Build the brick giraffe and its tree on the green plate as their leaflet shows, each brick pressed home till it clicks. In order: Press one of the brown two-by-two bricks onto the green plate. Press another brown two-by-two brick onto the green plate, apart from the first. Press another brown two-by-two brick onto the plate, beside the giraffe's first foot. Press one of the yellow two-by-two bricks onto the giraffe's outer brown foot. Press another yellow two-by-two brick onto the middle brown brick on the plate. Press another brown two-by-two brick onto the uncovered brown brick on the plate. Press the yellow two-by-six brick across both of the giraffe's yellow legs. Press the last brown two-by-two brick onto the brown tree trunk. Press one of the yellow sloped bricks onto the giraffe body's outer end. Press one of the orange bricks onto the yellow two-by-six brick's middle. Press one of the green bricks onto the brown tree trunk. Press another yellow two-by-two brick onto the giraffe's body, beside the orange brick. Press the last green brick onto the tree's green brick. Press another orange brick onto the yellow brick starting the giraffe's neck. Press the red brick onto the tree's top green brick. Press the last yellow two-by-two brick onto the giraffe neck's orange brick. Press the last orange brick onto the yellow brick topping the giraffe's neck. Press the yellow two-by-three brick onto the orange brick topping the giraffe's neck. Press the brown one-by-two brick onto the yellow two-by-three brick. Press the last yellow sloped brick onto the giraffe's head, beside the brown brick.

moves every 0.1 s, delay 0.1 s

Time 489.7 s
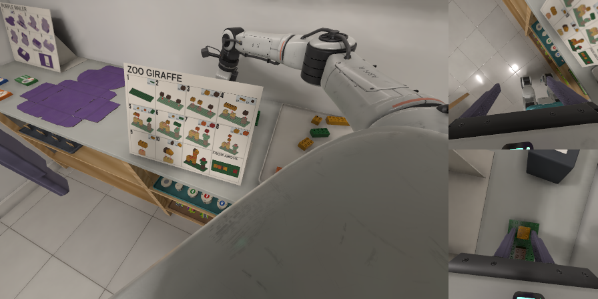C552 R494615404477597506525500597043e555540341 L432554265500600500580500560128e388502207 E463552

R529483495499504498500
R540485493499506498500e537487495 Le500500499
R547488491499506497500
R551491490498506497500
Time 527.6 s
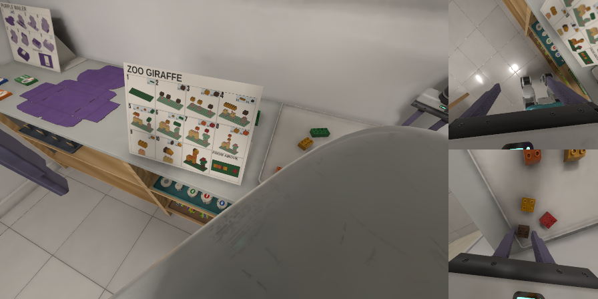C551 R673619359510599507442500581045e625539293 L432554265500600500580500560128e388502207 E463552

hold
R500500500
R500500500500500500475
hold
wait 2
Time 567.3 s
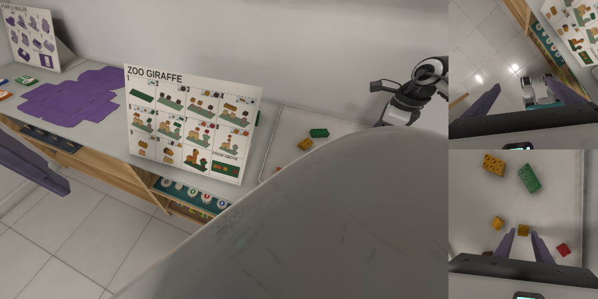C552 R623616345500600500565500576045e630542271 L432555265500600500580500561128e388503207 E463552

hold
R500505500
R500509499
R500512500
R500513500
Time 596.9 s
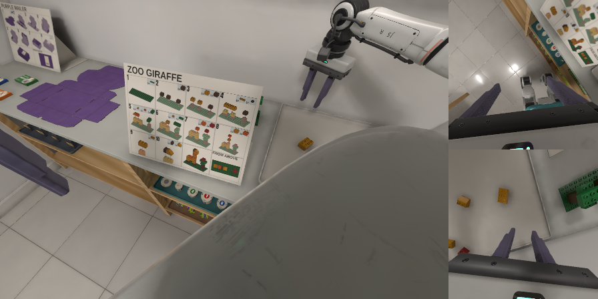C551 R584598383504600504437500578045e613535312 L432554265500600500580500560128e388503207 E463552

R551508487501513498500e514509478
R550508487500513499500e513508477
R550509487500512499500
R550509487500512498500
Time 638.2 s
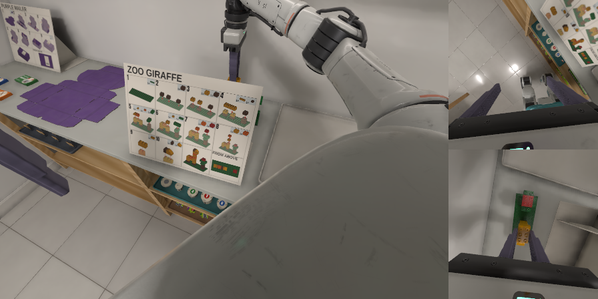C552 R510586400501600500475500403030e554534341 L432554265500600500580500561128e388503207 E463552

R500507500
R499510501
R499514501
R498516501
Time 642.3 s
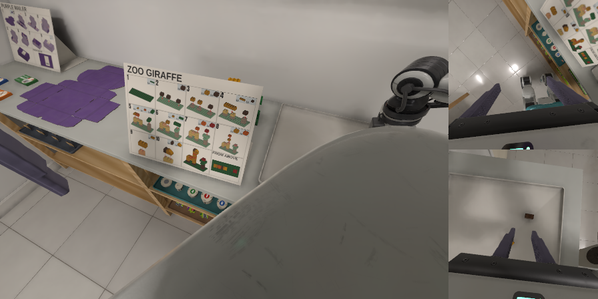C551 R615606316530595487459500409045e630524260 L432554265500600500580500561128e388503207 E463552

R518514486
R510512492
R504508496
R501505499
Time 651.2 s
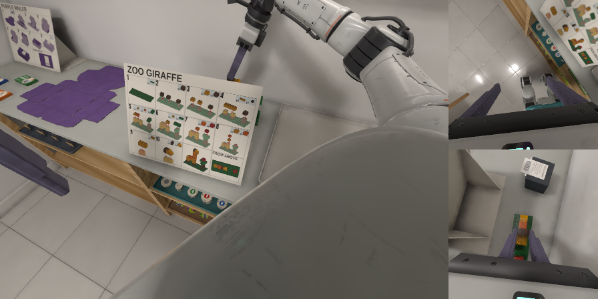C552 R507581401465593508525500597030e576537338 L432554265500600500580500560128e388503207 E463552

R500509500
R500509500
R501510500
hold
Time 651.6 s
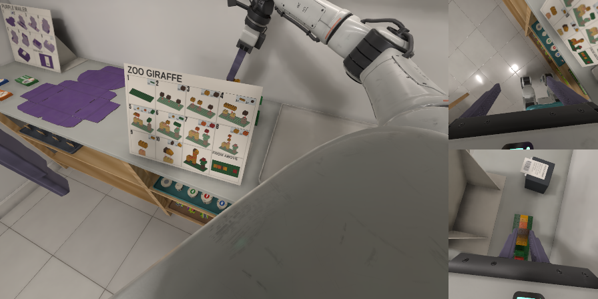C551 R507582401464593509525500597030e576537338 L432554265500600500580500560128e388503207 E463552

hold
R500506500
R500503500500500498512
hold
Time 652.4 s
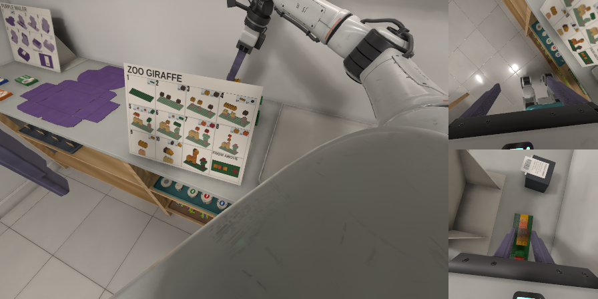C552 R507582401466593509525500597042e576537338 L432554265500600500580500561128e388503207 E463552

R501498500500501500500
R503494500500502500500
R507491498500504500500
R515493495499509499500
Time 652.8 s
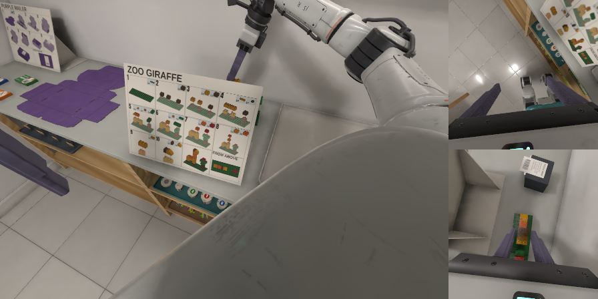C552 R508581400466594510527500596042e577537337 L432554265500600500580500560128e388503207 E463552

R521497493499513498500
R526501492499515498500
R529505490499517498500
R530506489498518498500
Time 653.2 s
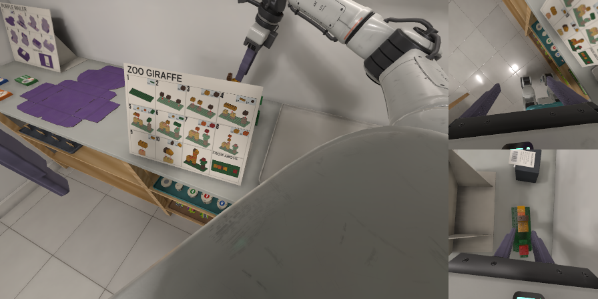C552 R518580397471594515546500589042e585536334 L432554265500600500580500560128e388503207 E463552

R530507489498518498500
R529508488498518497500
R529508488498518497500
R529508487497518498500
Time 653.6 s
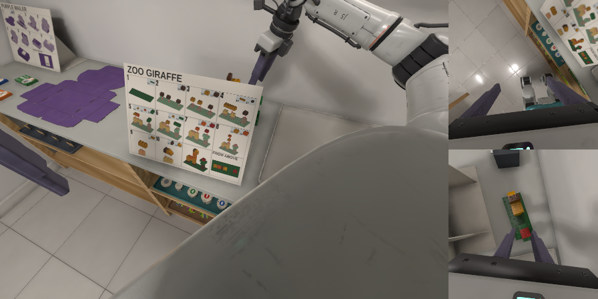C552 R531583392479596520569500573042e596536328 L432554265500600500580500560128e388503207 E463552

R529509486497518499500
R529509486497518499500
R528509486497518498500
R528508485497518498500
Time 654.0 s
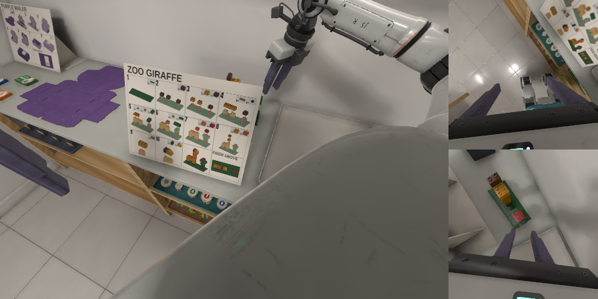C551 R544587386487597521586501551042e605535321 L432554265500600500580500560128e388503207 E463552

R528508484497518499500
R528509483497518499500
R527509483497518499503
R527509483497518499500
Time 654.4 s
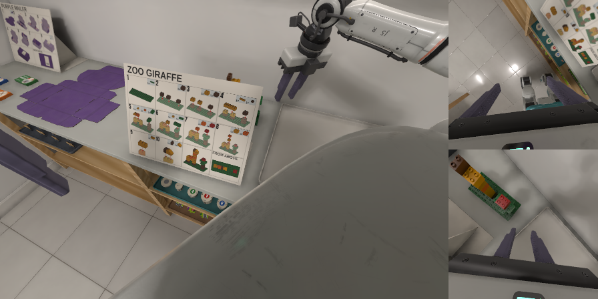C551 R556591379494598520597500526042e612534314 L432554265500600500580500560128e388503207 E463552

R526509482497517499500
R526508482497517500500e513497482
R526508481497518500500e512500482
R525509481497518500500e511497481
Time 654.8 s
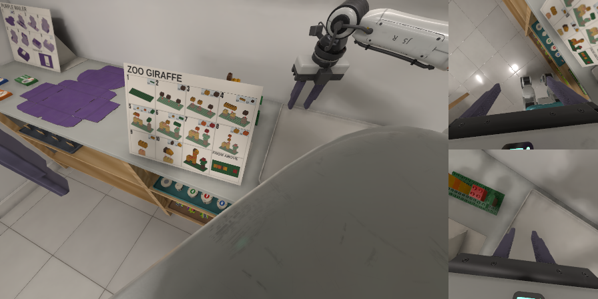C551 R567594372500599517600501499045e618531306 L432554265500600500580500561128e388503207 E463552

R525509480497518500500e510495481
R525508480497518500500
R524508480497518501500
R524509480497518501500
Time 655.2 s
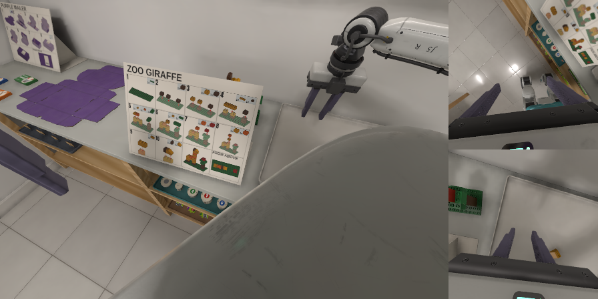C552 R580598362503599512595501468045e624529295 L432554265500600500580500560128e388503207 E463552

R524509479497518501500
R523508478497518501500
R522508478498518501500
R521509478498518501500e506496477
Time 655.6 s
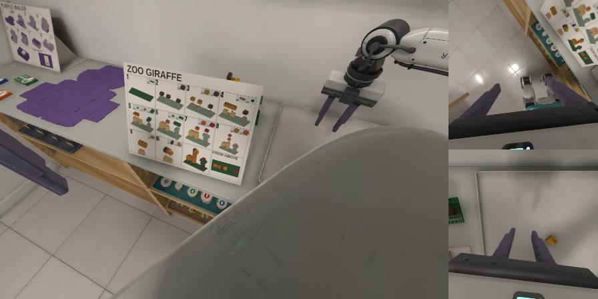C552 R589601354504600508584500446045e626526287 L432554265500600500580500560128e388503207 E463552

R521509478497518502500e506499476
R521509477497518502500
R521509477498518502500
R520510477498517502500
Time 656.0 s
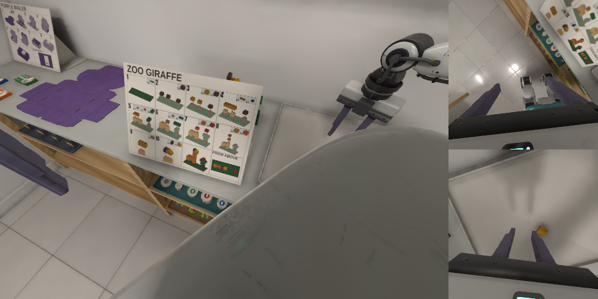C552 R598605344503600503566500425045e629525277 L432554265500600500580500560128e388503207 E463552

R519511478498517502500
R517511480499515501500e501500480
R514511484499512501500
R509511489499508501500
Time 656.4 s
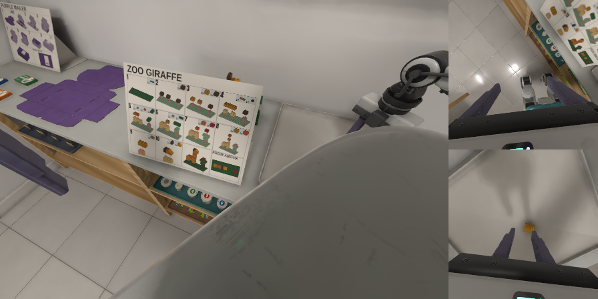C552 R606610335501600501546500411045e629523267 L432554265500600500580500560128e388503207 E463552

R505511493499505501500
R503509497500503500500
R501506499
hold
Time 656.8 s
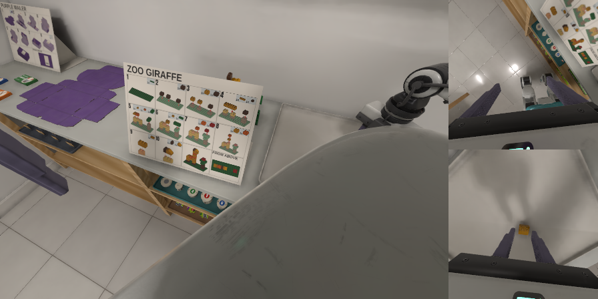C552 R608615332500600500540500408045e630523264 L432554265500600500580500560128e388503207 E463552

hold
hold
R500504499
R500509499
R500512499
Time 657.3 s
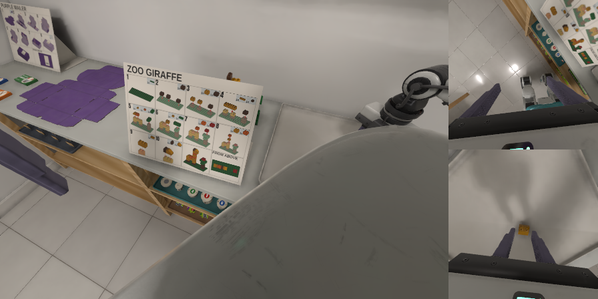C551 R608615332500600500540500408045e630523264 L432554265500600500580500560128e388503207 E463552

R500512500
R500510500
R500506500
hold
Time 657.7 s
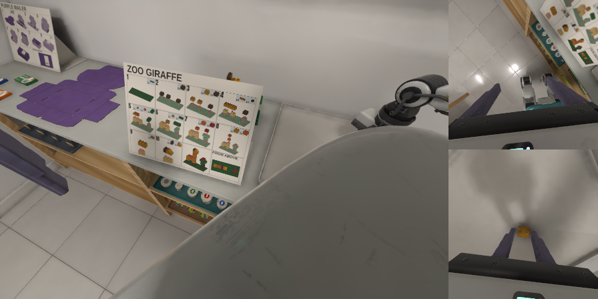C552 R608620332500600500540500408045e630524266 L432554265500600500580500560128e388503207 E463552

hold
R500500500500500500475
hold
hold
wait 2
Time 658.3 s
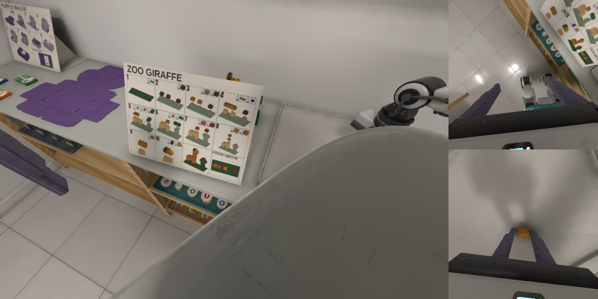C552 R608621332500600500540500408037e630524266 L432554265500600500580500560128e388503207 E463552

hold
R500499501500499500500
R498494502500498500500
R495488504500496500500e501502498
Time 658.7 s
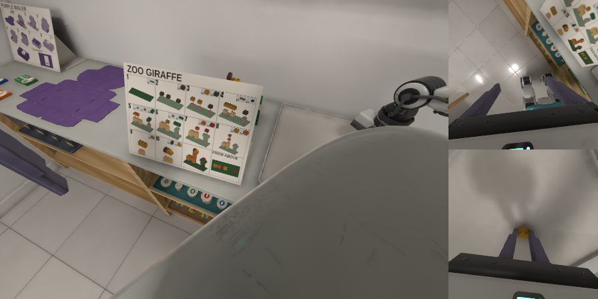C551 R608621332500600500541500409030e630524266 L432554265500600500580500560128e388503207 E463552

R489483507500492500500
R483480512500488500500
R478480515499484500500
R476481517500482500500
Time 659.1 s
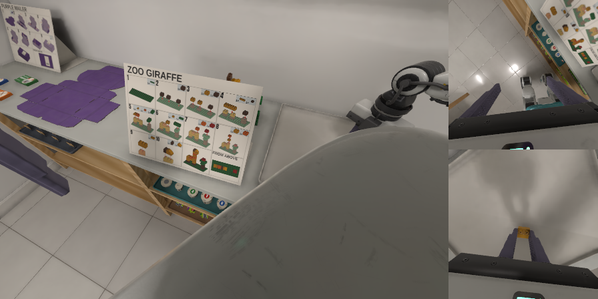C551 R602613336500600500553500415030e630525268 L432554265500600500580500560128e388503207 E463552

R476483517500482500500
R476484517500482501500e497508523
R476485517500482501500
R476486518500482500500
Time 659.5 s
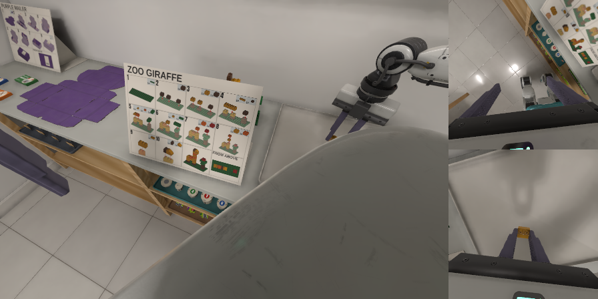C551 R591606343500600500575500433030e629526278 L432554265500600500580500561128e388503207 E463552

R476487518500482500500
R475487517500482500500
R476487517500482500500
R476488517500482500500
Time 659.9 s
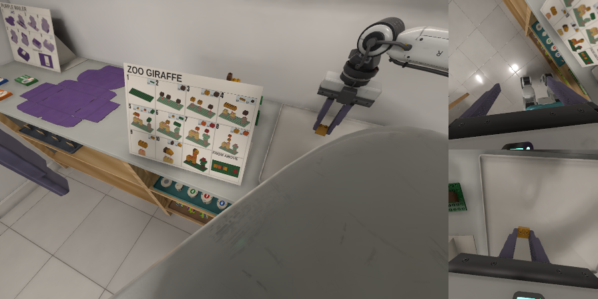C552 R581600351500600500590500456030e626528289 L432554265500600500580500560128e388503207 E463552

R476488518500482500500
R476488518500482500500
R476489518501482500500
R475489517501482500500
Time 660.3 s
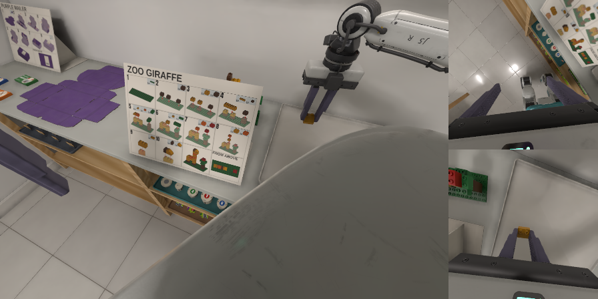C552 R570594359500600499599500483030e621530301 L432554265500600500580500560128e388503207 E463552

R475489517500481500500
R476490518500482500500
R476491518500482500500
R476490517500482500500
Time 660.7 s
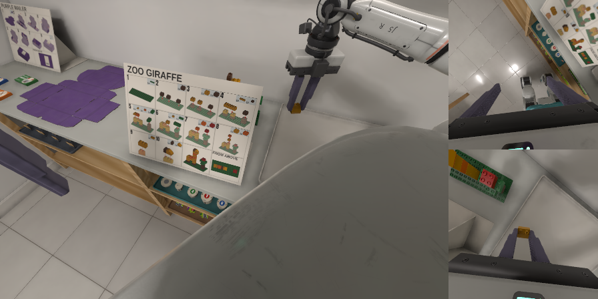C552 R559590366500600500599500511030e613533313 L432554265500600500580500560128e388503207 E463552

R476491517500482500500
R476491517501482500500
R476491517501482500500
R476491518500482501500
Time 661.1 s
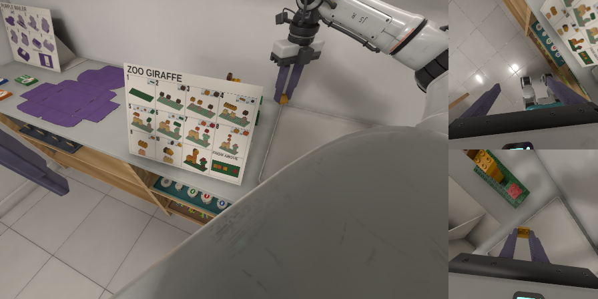C552 R549586374500600500593500538030e603536323 L432554265500600500580500560128e388503207 E463552

R476492518500482500500e476498518
R476493517501482500500
R476493517501482500500
R476493517500482500500
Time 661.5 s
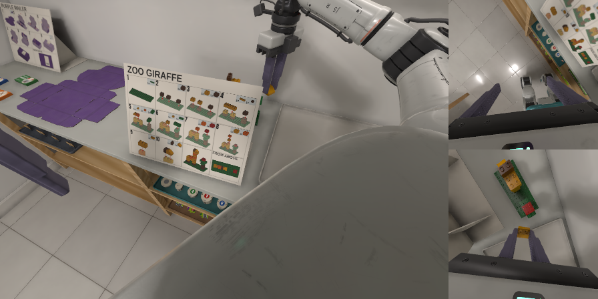C551 R538582381500600499579500562030e592535331 L432554265500600500580500560128e388503207 E463552

R475493518500482500500
R475494518501482500500
R476495517501481500500
R476496517501481500500
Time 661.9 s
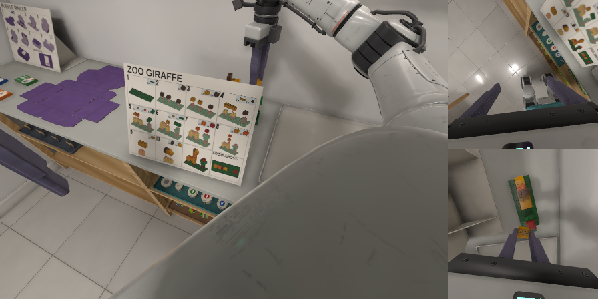C552 R527579389500600499559501581030e579534337 L432554265500600500580500560128e388503207 E463552

R477497517501482500500
R478498517501484500500
R481501514501486500500
R484503511501488500500
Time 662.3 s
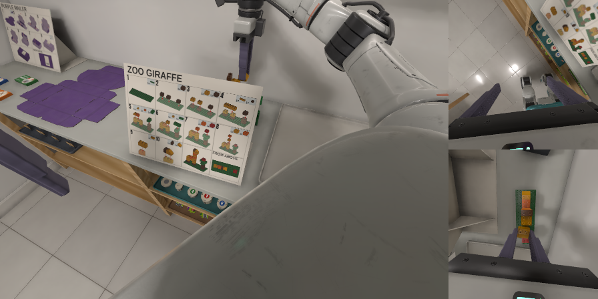C551 R518578396501600499536501593030e565532340 L432554265500600500580500560128e388503207 E463552

R489505508500492501500
R493507505500495501500
R497506502
hold
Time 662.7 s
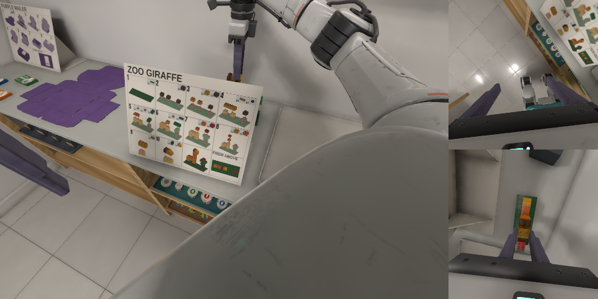C552 R513581399500600499525501597030e558531341 L432554265500600500580500560128e388503207 E463552

hold
hold
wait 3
R498500501
R496500502
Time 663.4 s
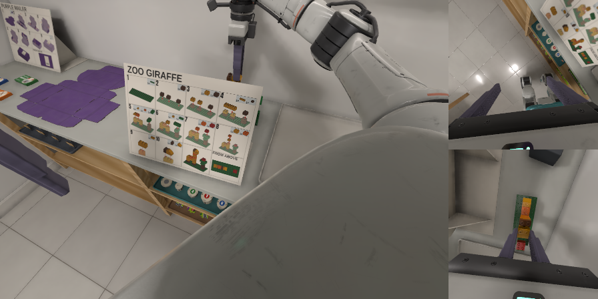C551 R513581399500600500525500597030e558532341 L432554265500600500580500560128e388503207 E463552

R497500502501500499500
R499501501
R499503500
R499505500
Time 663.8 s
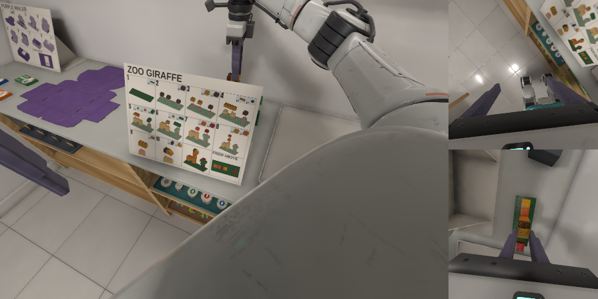C551 R512581400501600501525499597030e556531341 L432554265500600500580500560128e388503207 E463552

R499508500
R498512500
R497516501
R496520502
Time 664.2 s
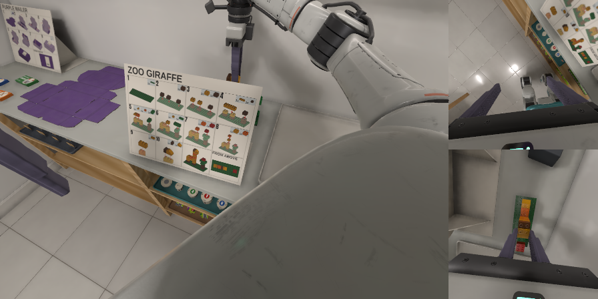C551 R512582400500600501525499597030e556532342 L432554265500600500580500560128e387503208 E463552

R496521502
hold
hold
R499510502
R501501501
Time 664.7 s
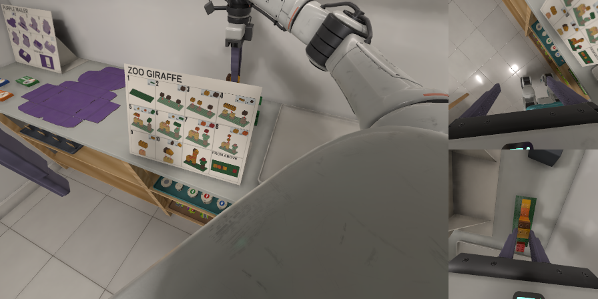C551 R512582400501600501525499597030e555532342 L432554265500600500580500560128e387503208 E463552

R501498500
R500497500
R500496500
hold
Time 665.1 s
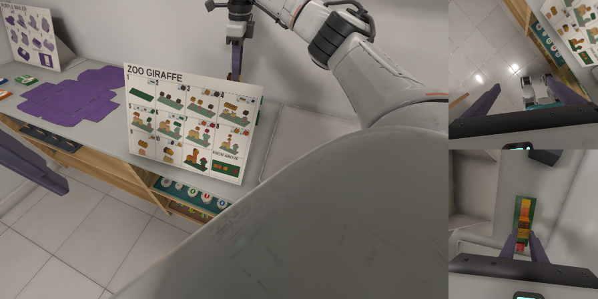C552 R512581400501600500525499597030e556531341 L432554265500600500580500560128e388503207 E463552

hold
hold
hold
R500501499
R499502499499501500500
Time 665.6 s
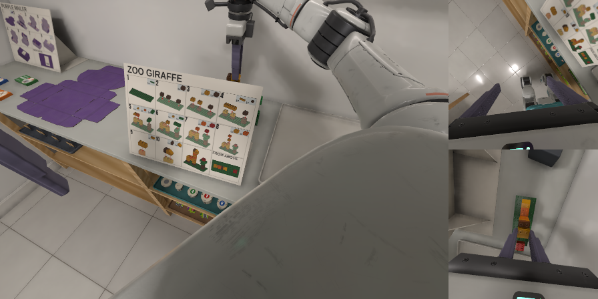C551 R512581400501600500525499597030e556531341 L432554265500600500580500560128e388503207 E463552

R499503500
R499505500
R499508500
R499509501
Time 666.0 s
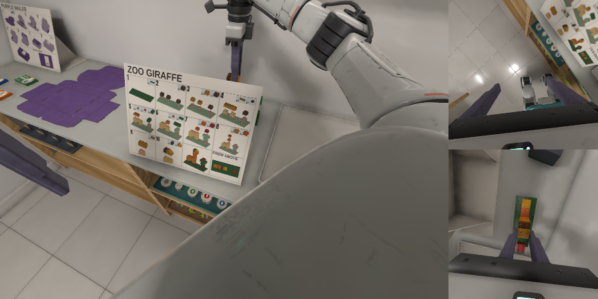C551 R512582399501600500526500597030e556532341 L432554265500600500580500560128e388503207 E463552

R497514501
R496516501
R496516501
hold
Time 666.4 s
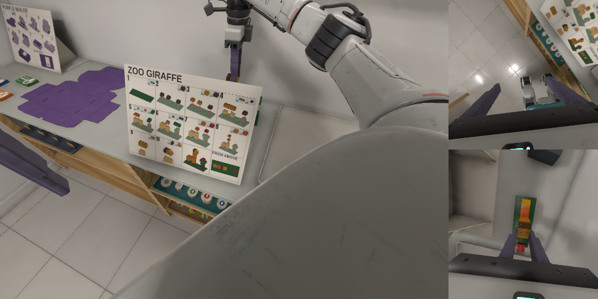C551 R511583400501600501526499597030e555533342 L432554265500600500580500560128e387503208 E463552

hold
R499510501
R500504500499499500512
R500503500
R500503499499500500500
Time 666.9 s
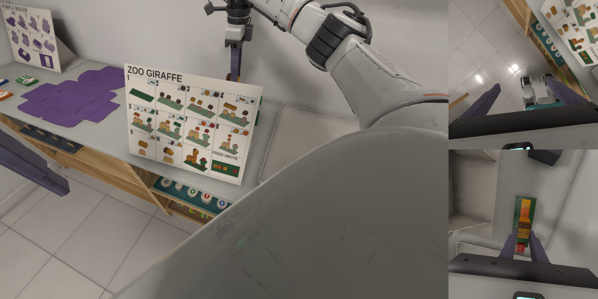C551 R512583400501600500526499597030e556532342 L432554265500600500580500561128e388503207 E463552

hold
hold
R500500500
R500498500
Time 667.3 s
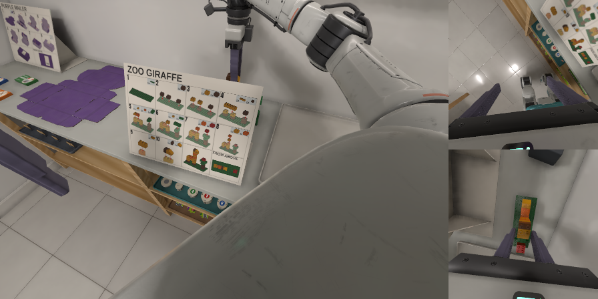C552 R512583399501600500526500597042e556532341 L432554265500600500580500560128e388503207 E463552

R500493500
R501487499
R502479493
R504476485500500500512
